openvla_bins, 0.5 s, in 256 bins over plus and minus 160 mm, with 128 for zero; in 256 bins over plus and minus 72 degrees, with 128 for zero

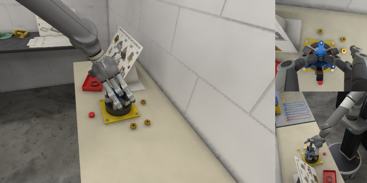R -84 -7 680, 36 67 65, 36 54 -76, 17, tips 0 -23 158, 30 99 175, 0 18 161, -30 95 176. Camera 523, 7 -80 -60

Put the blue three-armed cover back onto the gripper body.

128 129 128 128 128 128 42 128 121 130 128 128 128 128 137 131 128 128 128
